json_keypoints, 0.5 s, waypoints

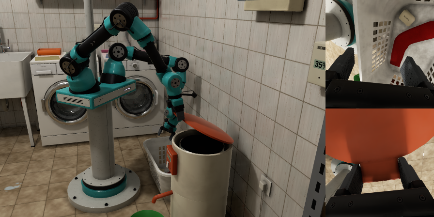R 654 -150 778, 14 13 -98, 67 -74 0, 70. L 323 368 367, -40 -26 -88, 69 54 -48, 94. Camera 1197 -1411 1302, -42 84 -34, 89 45 1
{"right": {"points": [637.2, -165.5, 895.5, 624.1, -116.5, 777.8, 684.6, -183.2, 777.8]}, "left": {"points": [370.8, 399.2, 472.0, 361.9, 398.7, 339.5, 283.2, 337.1, 393.8]}}

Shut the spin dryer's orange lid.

{"right": {"points": [621.2, -181.6, 788.4, 593.8, -148.5, 668.4, 651.5, -212.2, 668.4]}}
